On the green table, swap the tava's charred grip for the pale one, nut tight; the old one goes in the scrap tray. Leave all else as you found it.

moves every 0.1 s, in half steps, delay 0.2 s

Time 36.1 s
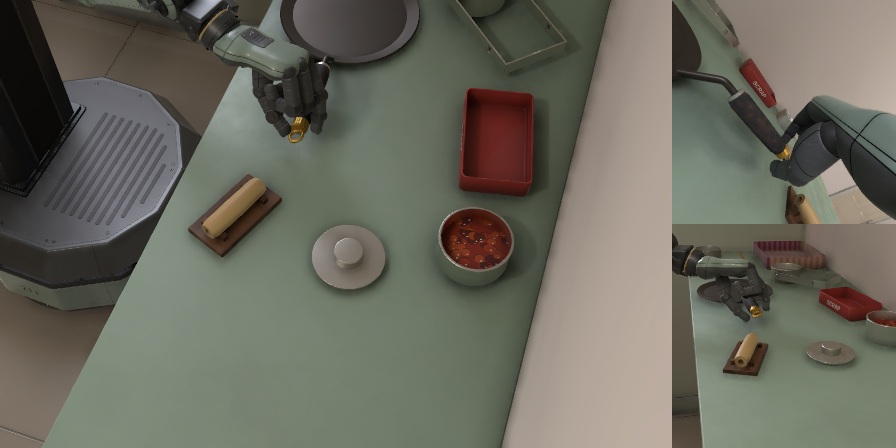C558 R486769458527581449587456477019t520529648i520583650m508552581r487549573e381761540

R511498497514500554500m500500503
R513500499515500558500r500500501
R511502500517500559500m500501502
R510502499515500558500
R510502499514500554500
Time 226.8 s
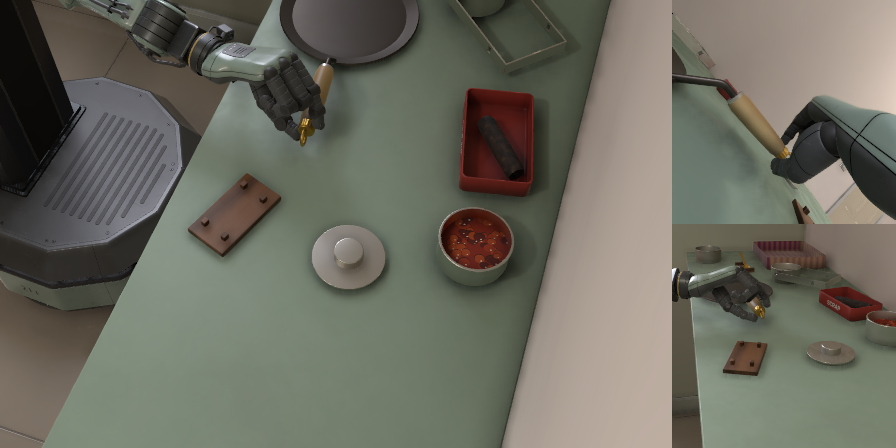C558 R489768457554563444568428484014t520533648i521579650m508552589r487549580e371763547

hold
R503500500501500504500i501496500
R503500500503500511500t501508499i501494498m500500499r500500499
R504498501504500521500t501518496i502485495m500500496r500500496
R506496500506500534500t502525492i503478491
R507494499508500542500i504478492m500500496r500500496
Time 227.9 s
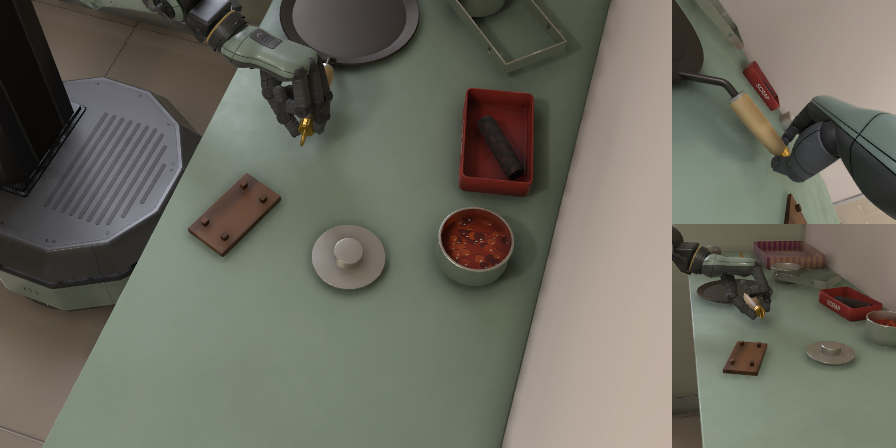C558 R489769457527583450589459480008t520536648i522573649m508553583r487549574e384761537

R510498499513500552500m500500497r500501497
R508498500508500542500
R504498501506500528500i503480493m500501498r500501498
R501498501504500513500
R499498501501500504500
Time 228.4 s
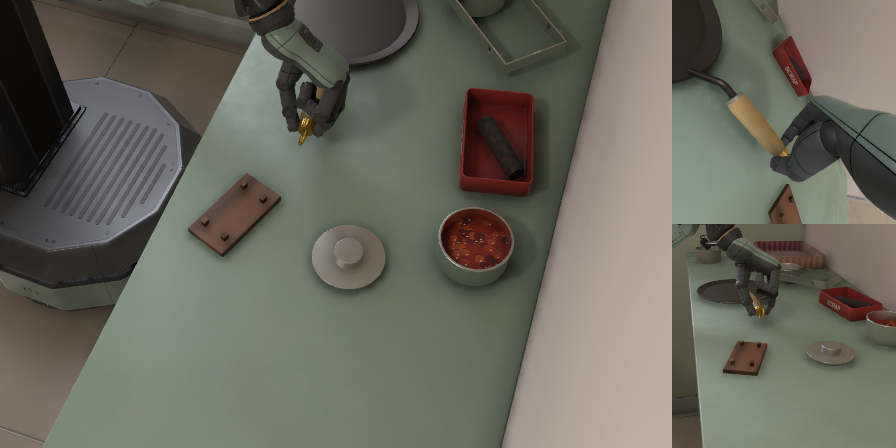C558 R490768457485590460597506478008t521535649i522572649m509553577r487550569e407751524

hold
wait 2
Rt499515496i502488496
R501498501501500501500t500503499i500498499
Rt500499500i500501500
R500500500
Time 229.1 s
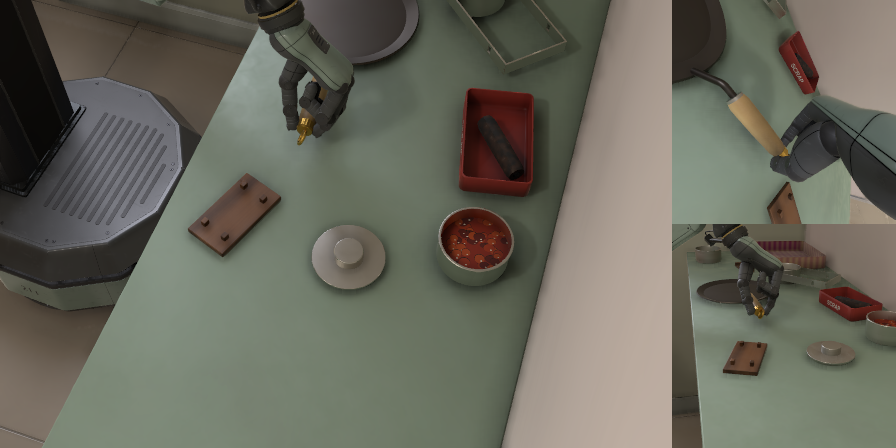C558 R490768457477590462596515478009t521535649i521572649m509554576r487551568e409750523

Ri500501500
R500500500t500500499
Rt500496500i499504500
Rt499494500i499508500m500500502r500498505
Rt499496500m500499508r500499506
Rt499499500r500499507
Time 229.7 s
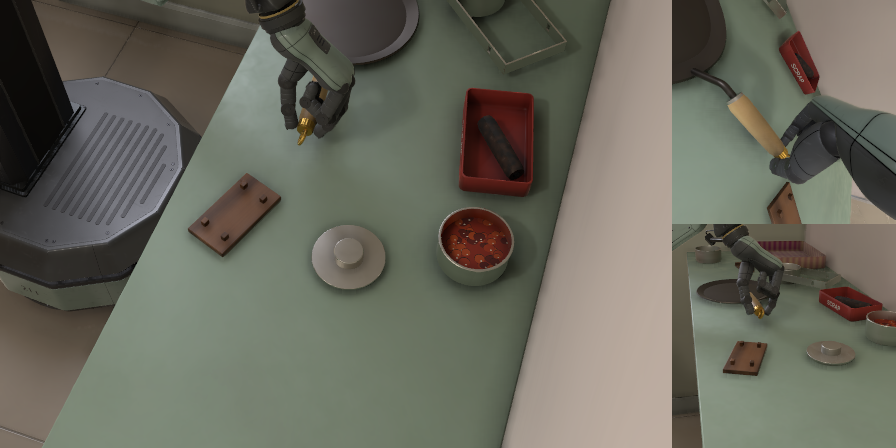C558 R490768457477590462596516478015t521531649i521576649m509554576r487551568e410749523

Rt499501500i500502501m499500507r500499506
R497500500497500494500m499500503r500499505
R496500501496500484500m500500503
R492500503493500470500m500500503r500500502
R489500503490500459500
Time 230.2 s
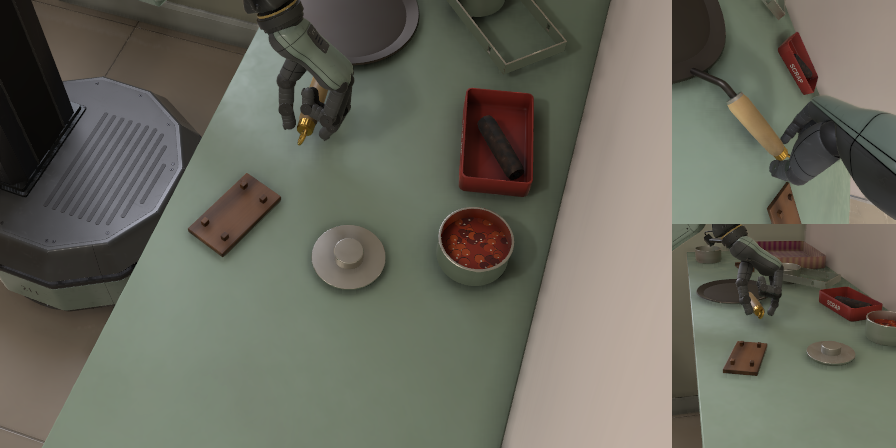C558 R490768457478590462596514478020t520529649i520584650m508553585r487548578e409750523

R487502501490500453500m500500502
R489502503490500450500m500500502
R490502501489500452500
R490504501489500455500
R493504501493500465500
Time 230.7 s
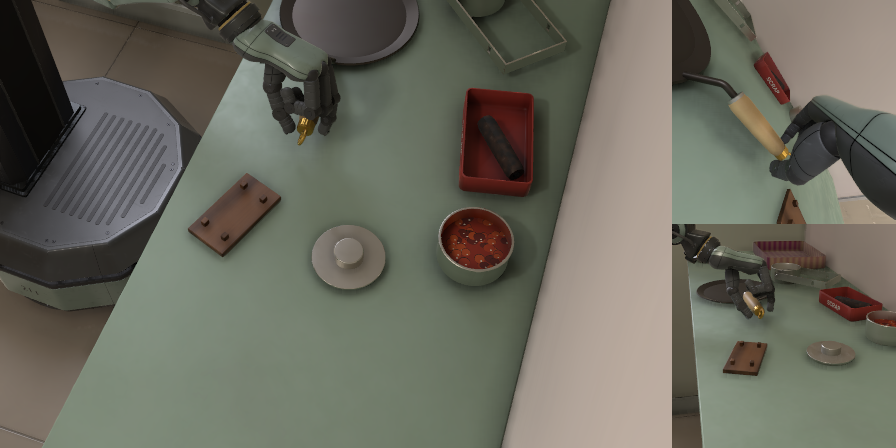C558 R489768458515587453593472478020t520529649i520583650m508552589r487548580e390759533

R496502501494500477500
R499502499497500489500
hold
hold
hold
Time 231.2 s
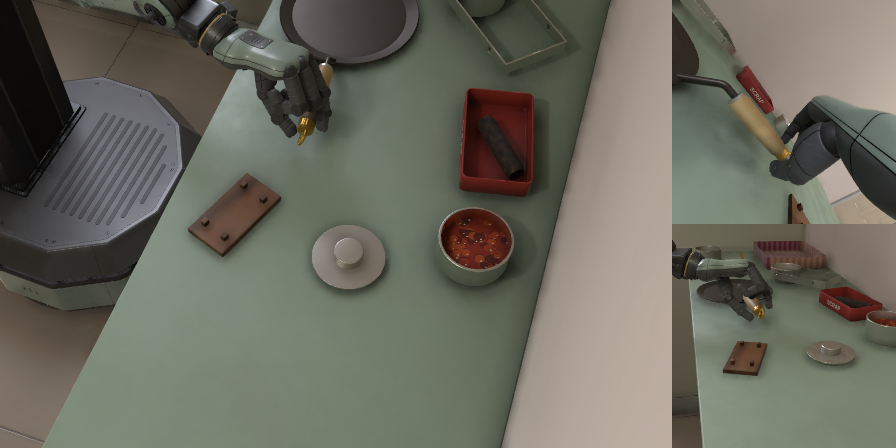C558 R488768458534579449584450480020t520529649i520583650m508552590r487548580e378762541

Rt500503500i500496500
Rt500505500i500494500
Ri500494500
Rt500504500i501494500
Rt500504500i501494500
Ri501494500
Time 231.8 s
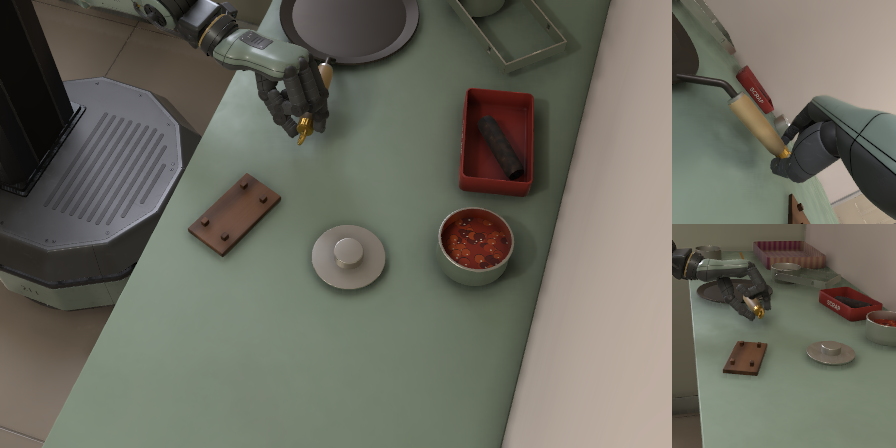C558 R489768457534579449584450480012t520533649i521577650m508552590r487548580e378762541

Rt500504499i501494498m500500499r500500499
R500500500499500501500t501514496i502485495m500500497r500500497
R501500499500500508500t502523492i504477491m500499496r500500496
R501498499503500517500t502524492i504475491m500500496r500500496
R504498499507500530500t502525492i504474490m500500496r500500497
R507496499510500541500t501524492m500500496r500500497
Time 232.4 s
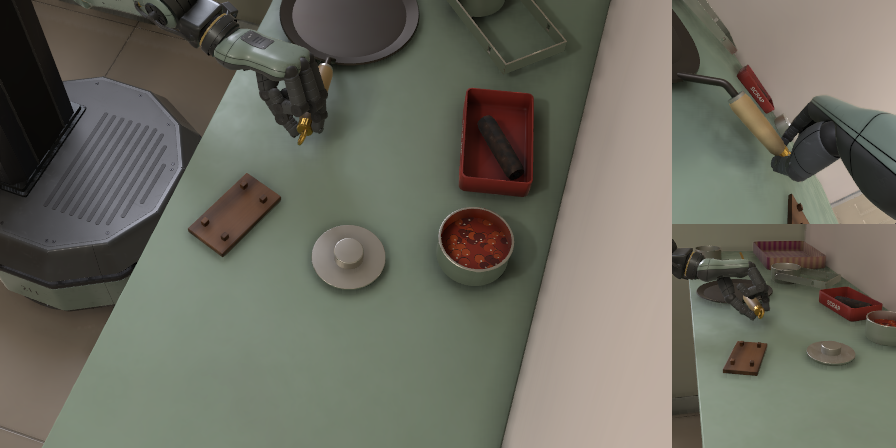C558 R489768457534579449585451480008t520536648i521574650m508553588r487549578e379762541

R510494499511500548500i504476491m500500496r500500497
R510494499511500554500m500500496r500501497
R510492499511500554500i504478491m500500496r500501497
R511494500513500552500
R511496500513500555500m500501497r500501497
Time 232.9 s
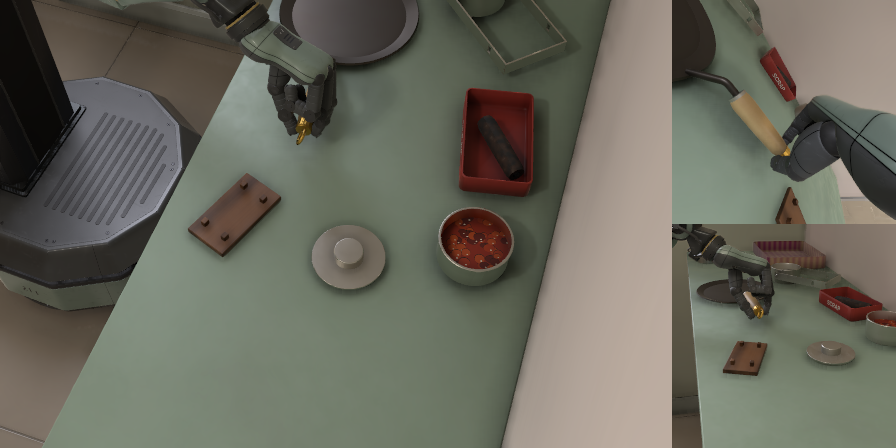C558 R489769457504589455596484478007t521536649i521571650m508553581r487549572e396757530

R510496499511500554500t500527491
R510496501510500541500t500519494i503481493m500501498r500501498
R506496503506500525500
R501496504503500511500
R500496503501500504500
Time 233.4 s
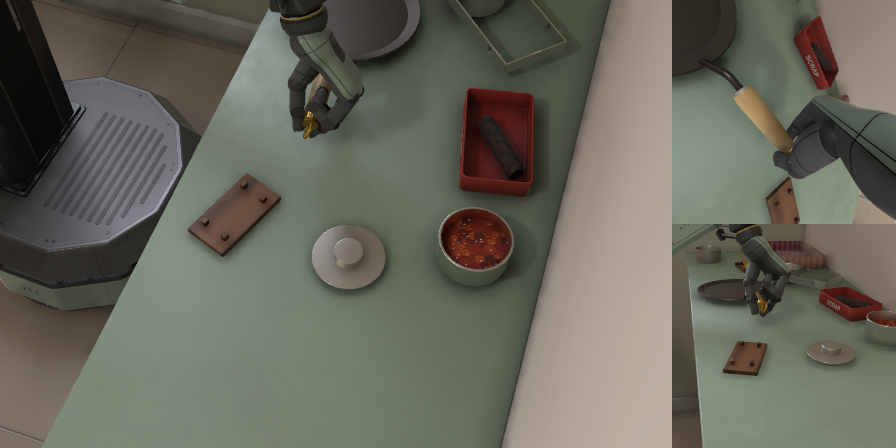C558 R490769457458584466590537479000t521545646i522566648m508554576r487551568e420743519

hold
hold
hold
hold
hold
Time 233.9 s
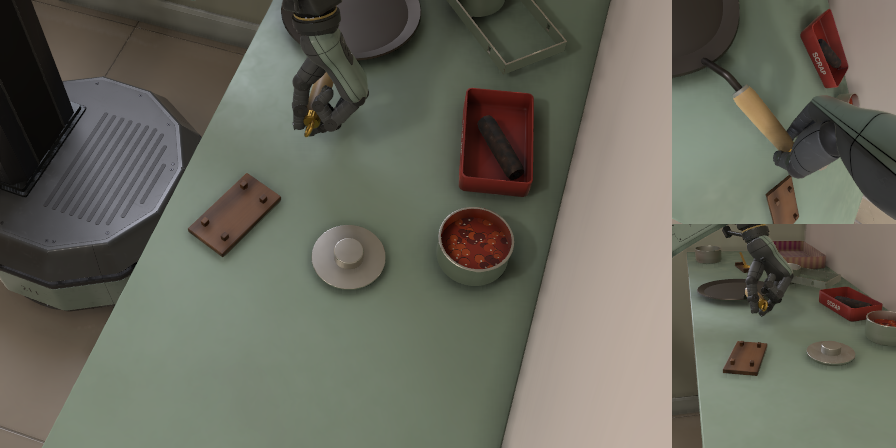C558 R490769457452582468588543479000t521545647i522565648m508554575r487551567e423740518

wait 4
R499494501t501510496i502490496
Rt500502499i500498499
R500496500500498497500t500499500i500501500
hold
Rt500499500i500499500
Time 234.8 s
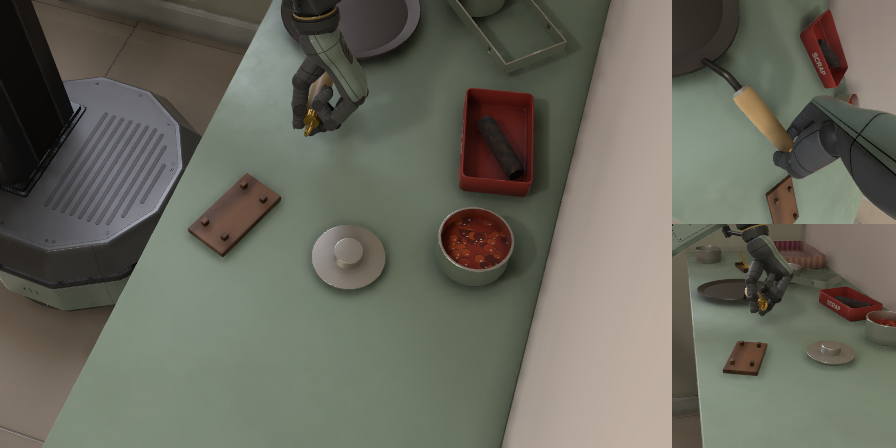C558 R490768457452582467588543479000t521544647i522566648m508554575r487551567e422740518

Ri500499499
Rt500496500i500501499
Rt499490501i499507500m500500502r500498505
Rt498486501i498511500m500499509r500497507
Rt498490501i498510500m500499506r500498509
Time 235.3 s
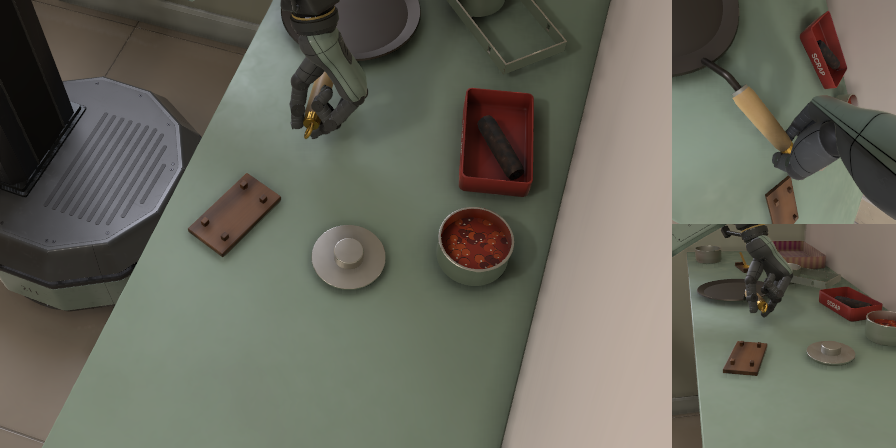C558 R490769457453582467588542480003t521541647i522572649m508554575r487551567e422741518

Ri499506500m500497506r500500507
R499500501m500498505
R501494504499502496500t500496500i500503500r500500502
R504486510496502490500t500493500i500506500r500500501
R506476514492500480500t500490500i500509500m500501502
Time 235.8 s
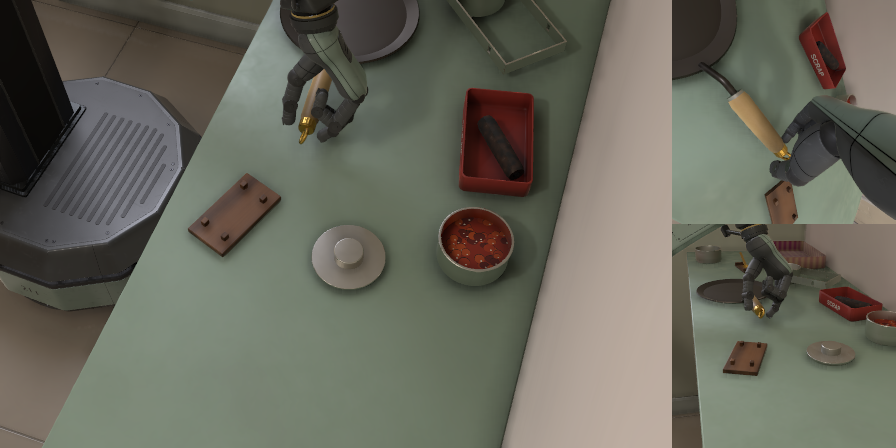C558 R490768457454582467589542480021t519528648i520585649m508550585r487548578e422741518

R504468518489500475500t500492500i500508500m499502503
R499462521487502470500
R496460521486502469500m500501501
R493462518485500467500
R491464517485500467500
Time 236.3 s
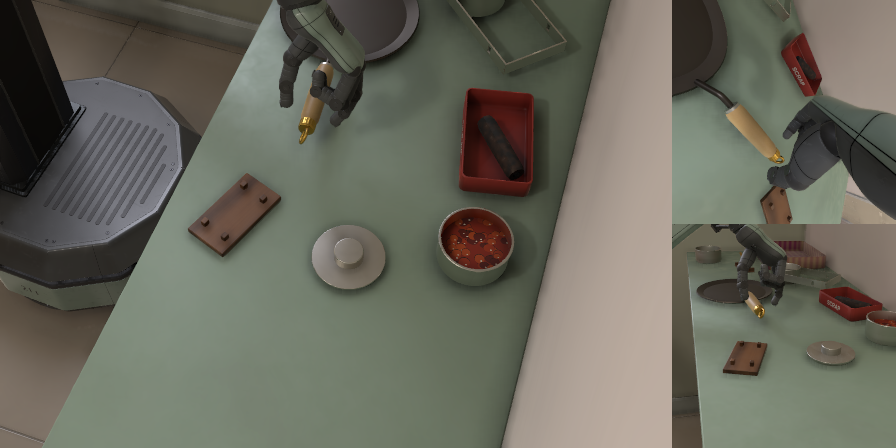C558 R492761461470587460595522476037t519518648i520595649m508552589r487548579e416746523

R486470514486502469500
R482476513486502469500
R479478513485502467500
R479478513485500467500
R482478513485500467500
